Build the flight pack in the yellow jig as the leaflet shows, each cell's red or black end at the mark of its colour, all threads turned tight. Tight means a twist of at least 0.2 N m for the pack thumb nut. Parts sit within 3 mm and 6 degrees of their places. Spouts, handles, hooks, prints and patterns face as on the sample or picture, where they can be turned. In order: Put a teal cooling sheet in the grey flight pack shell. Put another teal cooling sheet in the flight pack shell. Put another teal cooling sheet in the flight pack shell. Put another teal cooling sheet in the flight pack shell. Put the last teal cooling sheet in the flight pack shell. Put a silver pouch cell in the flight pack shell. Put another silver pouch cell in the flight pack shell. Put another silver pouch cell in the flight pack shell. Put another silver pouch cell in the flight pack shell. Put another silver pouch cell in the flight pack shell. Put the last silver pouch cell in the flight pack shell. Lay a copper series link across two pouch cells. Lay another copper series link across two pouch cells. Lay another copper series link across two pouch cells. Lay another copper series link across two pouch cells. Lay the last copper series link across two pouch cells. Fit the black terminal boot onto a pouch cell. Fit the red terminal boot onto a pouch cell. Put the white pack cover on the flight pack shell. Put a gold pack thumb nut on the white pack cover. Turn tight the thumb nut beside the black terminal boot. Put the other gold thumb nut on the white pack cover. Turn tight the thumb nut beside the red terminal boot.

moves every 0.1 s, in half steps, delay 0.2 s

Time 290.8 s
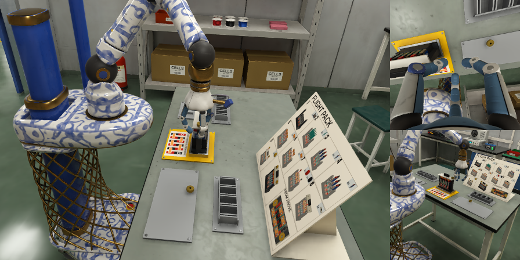C532 R506632450500600501436500423032t500476646i521512646m479512646e467534514

R487556417498406499500
R489560419498408499500
R489562426498418499500
R490560439500430500500
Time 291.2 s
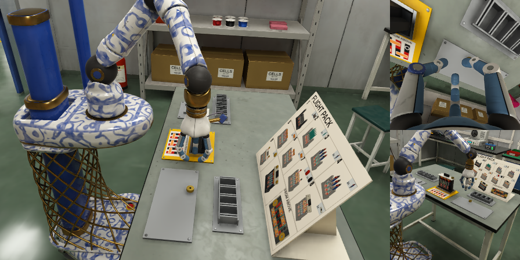C532 R504644433499600500499500400032t500476646i521512646m479512646e472538496

R493548460500452500500
R496534476499474497500
R499516490499488497500
R498506499
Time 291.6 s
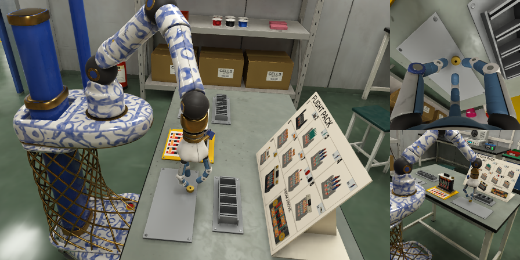C532 R502655422499600500541501409032t500476646i521512646m479512646e476544482

hold
hold
R500504500
R500512500
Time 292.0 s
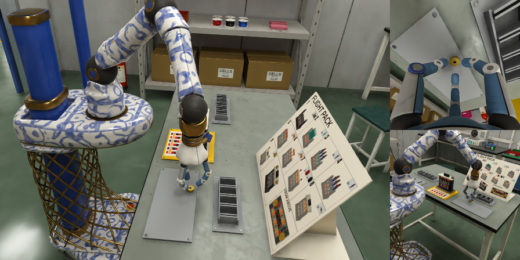C532 R502657421500600500544500410032t500476646i521512646m479512646e476545480

R500524500
R500530500
R500524500
R499514502
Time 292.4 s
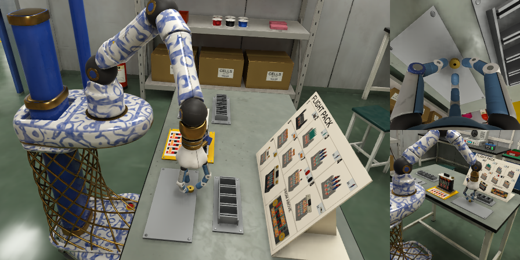C532 R502660421500600500544500410032t500476646i521512646m479512646e477547479

R499506502
hold
hold
Rt500502500i498499500m502499500
